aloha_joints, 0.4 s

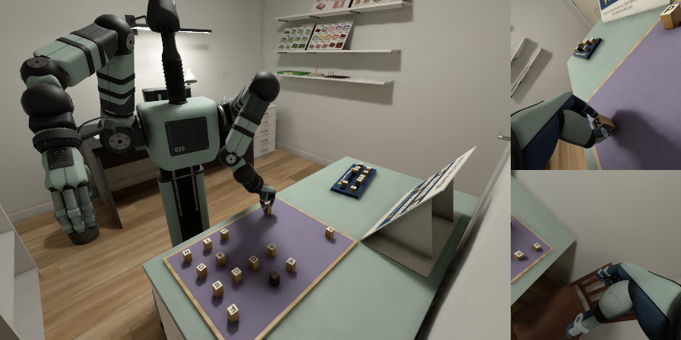R joints 165 -13 -38 115 -39 -18 -2, 483 -293 302, 0 0 -100, 100 0 0, 81, tips 13 -10 103, 18 89 104, 3 90 105, -11 90 102. L joints 123 -2 38 122 64 -25 116, 347 197 41, 1 1 -100, 24 -97 -1, 6, tips 13 -26 104, 13 -53 105, 5 -37 58, -8 -34 52. Torso joints 692. Base. Camera 945 -213 561, -77 46 -45, 52 86 -1
[2.144, -0.029, 0.668, 2.138, 1.120, -0.429, 2.029, 0.08, 0.013, -0.026, 0.104, 0.013, -0.053, 0.105, 0.005, -0.037, 0.058, -0.008, -0.034, 0.052, 2.873, -0.234, -0.659, 2.001, -0.681, -0.320, -0.039, 1.00, 0.013, -0.010, 0.103, 0.018, 0.089, 0.104, 0.003, 0.090, 0.105, -0.011, 0.090, 0.102, 0.692, 0.000, 0.000, 0.000]

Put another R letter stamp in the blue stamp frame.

[2.282, 0.045, 0.623, 2.199, 1.132, -0.409, 1.846, 0.00, 0.014, -0.042, 0.099, 0.015, -0.039, 0.099, 0.005, -0.037, 0.054, -0.008, -0.034, 0.050, 2.873, -0.235, -0.658, 2.001, -0.681, -0.320, -0.038, 1.00, 0.013, -0.010, 0.103, 0.018, 0.089, 0.104, 0.003, 0.090, 0.105, -0.011, 0.090, 0.102, 0.692, 0.000, 0.000, 0.000]
